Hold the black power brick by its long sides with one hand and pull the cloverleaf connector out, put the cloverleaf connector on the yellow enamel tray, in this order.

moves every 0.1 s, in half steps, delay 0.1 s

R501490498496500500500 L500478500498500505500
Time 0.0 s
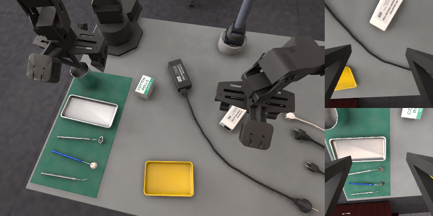C568 R450604319500600501596501473066 L546616293502600500596498473066

R518500504492496499500 L498476510500492509500
R546512510486488496500 L496474524502478514495
R582528521478478495500 L492462547507460523500
R615540532470470493500 L485448568512444532497
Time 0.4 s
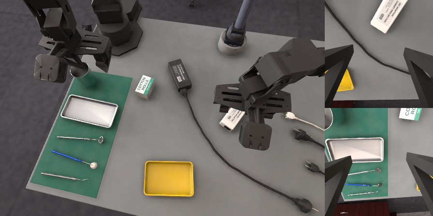C568 R453607320500600499597499476066 L546618294501600502598499480061

R636550539464464493500 L482448584518436534500
R646556541462462492500 L483452591522432534497
R646560541461460494500 L486456590526432531500
R646560541460460495500 L487454588528432530500
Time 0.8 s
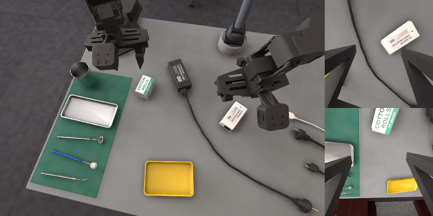C568 R475616326506598483600494496066 L543616307485599509597513519055

R643560542460460497500 L488456586531434529500
R644558540459460499500 L486456586536434527494
R640562539460462502500 L485454588539436526500
R635570536461462504500 L485454588541436525500
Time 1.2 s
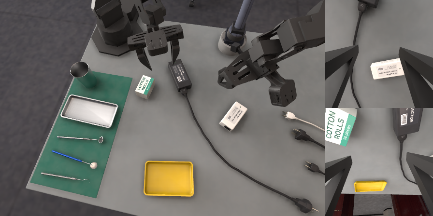C568 R498627333512593464598494517066 L540615320469594517580516558049

R607566530470468504500 L486454579539444522500
R569558518 L490456566533454519500
R531542505490488502500 L495458546524470515500
hold
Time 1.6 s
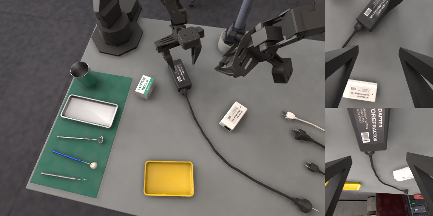C568 R514638339517587453595499532066 L538613332456587524556506583049

hold
hold
R503502499
R496510494498502499500
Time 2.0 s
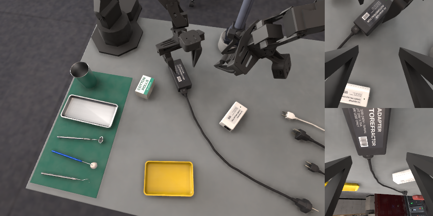C568 R514640338517586452594500533066 L538613334454585525552503585049

R490522487499506502500
R487536481499508502500
R487546481499506502500
R492550483499504502500
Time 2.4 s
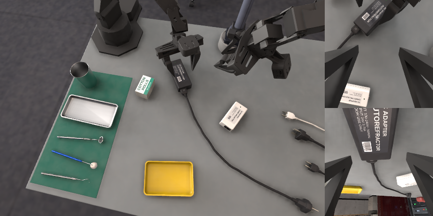C568 R513644336514586452596501529066 L538613334454585525552503585049

R497550488
R501544492
R502534495
R502520496
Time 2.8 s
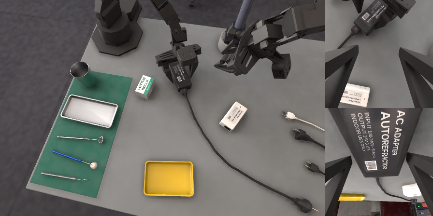C568 R512652335513587451596501528066 L538613334454585525552503585049

hold
hold
R501500498500500500460
R501500498500500500460
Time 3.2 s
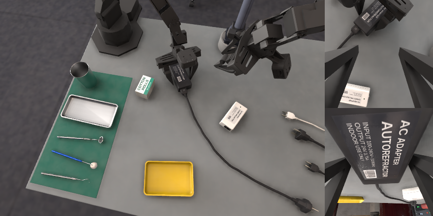C568 R512654334513586451596502529066 L538613334454585525552503585049

R501500498498500499460
R501498498498500499460
R501498498498500499490
R501498498500498500490
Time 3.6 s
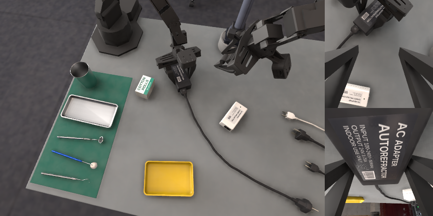C568 R512654334513586451596502528052 L538613334454585525552503585049

R501498498500498500490
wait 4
R501474498
R501450498 L499462502500498509500
R504412500
R512380497497500492500
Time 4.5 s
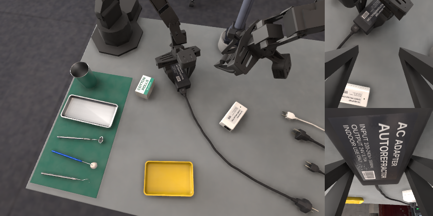C568 R511654335511587453595504530052 L538613334454585525552503585049

R520374500498486490500 L490464502500498509500
R523388508500466491500 L481466503502496510500
R524406511501446492500 L464468502504496511500
R523420512502432490500 L453478503505494509500
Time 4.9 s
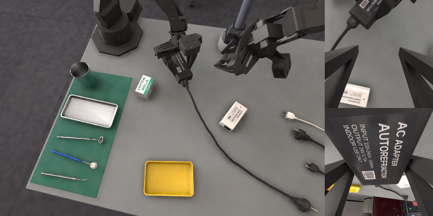C568 R512639337514588455592505539052 L537612334453585525551503586049

R525426513501426487500 L445488502506494507500
R527426512498424484500 L446492502506494505500
R528430510496436480500 L456496505506496505500
R525438507493450482500 L470500504
